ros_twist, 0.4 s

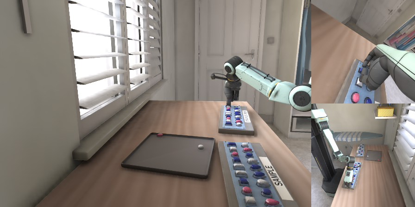R 540 -452 29, 2 0 -100, -5 -100 0, 0, tips 20 45 122, 24 71 131, 8 52 89, -13 49 79. Base. Camera 535 831 333, 31 -93 -22, -95 -31 -3

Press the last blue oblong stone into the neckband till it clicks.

twist: {linear: {x: 0.005, y: 0.011, z: 0.096}, angular: {x: 0.00, y: -0.01, z: 0.03}}
gripper: {position: 0.015}
thumb: {thumb_x: 0.003, thumb_y: -0.028, thumb_z: 0.008}
index: {index_x: -0.002, index_y: 0.011, index_z: 0.000}
middle: {middle_x: 0.000, middle_y: 0.000, middle_z: 0.000}
ring: {ring_x: 0.000, ring_y: 0.000, ring_z: 0.000}
cmd_vel: {linear: {x: 0.000, y: 0.000}, angular: {z: -0.005}}
